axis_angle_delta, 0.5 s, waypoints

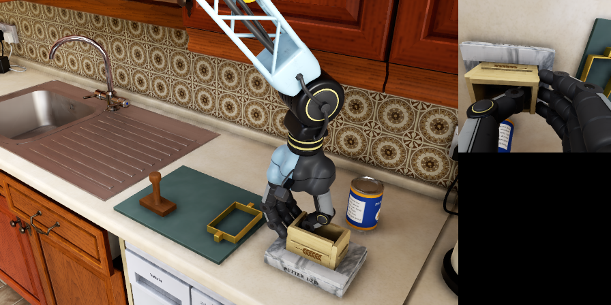R 816 -90 907, 6 10 -99, -48 87 5, 4, tips 0 -16 175, 30 13 178, 0 12 178, -30 11 178. Camera 379 -628 1428, 42 78 -48, 88 -47 0

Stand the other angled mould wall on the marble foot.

position: 0.0 0.0 -0.4; gripper: 0.6; thumb: 0.0 -0.1 0.0; index: 0.0 0.1 0.0; middle: 0.0 0.1 0.0; ring: 0.0 0.1 0.0
